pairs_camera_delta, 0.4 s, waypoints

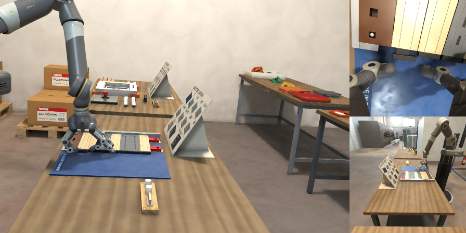R -378 144 1536, -4 92 38, 97 -6 24, 42, tips 0 -33 158, 30 115 165, 0 31 160, -30 116 164. Base. Camera 541, 9 -97 -23

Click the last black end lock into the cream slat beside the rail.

position x=+16 y=-2 z=+19 rotation rx=+2.8 ry=-11.5 rz=-7.0 grip=+1 thumb thumb_x=+0 thumb_y=-1 thumb_z=+0 index index_x=+0 index_y=+10 index_z=-8 middle middle_x=+0 middle_y=+0 middle_z=+0 ring ring_x=+0 ring_y=+9 ring_z=-7
